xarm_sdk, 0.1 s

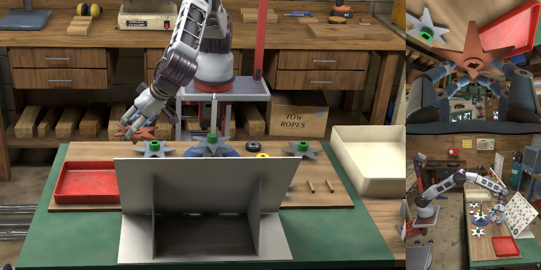R 895 -285 178, -31 -50 -81, 85 -52 0, 60, tips 19 -38 146, 18 38 146, -18 15 142, -18 -14 142. Base. Camera 2215 -193 844, -88 7 -47, 7 100 3
arm.set_servo_cartesian([894.8, -284.6, 177.8, -179.9, 35.8, 58.6])
arm.set_gripper_position(402)
arm.move_thumb(18.5, -37.7, 146.2)
arm.move_index(18.4, 37.9, 146.4)
arm.move_middle(-18.4, 14.9, 142.1)
arm.move_ring(-18.4, -14.3, 142.1)
base.move(0.0, 0.0, 0.0)

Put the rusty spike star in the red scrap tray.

arm.set_servo_cartesian([913.7, -329.8, 145.3, -180.5, 35.6, 64.2])
arm.set_gripper_position(305)
arm.move_thumb(18.4, -21.0, 143.1)
arm.move_index(18.4, 14.3, 141.4)
arm.move_middle(-18.4, 14.8, 142.2)
arm.move_ring(-18.4, -14.5, 142.2)
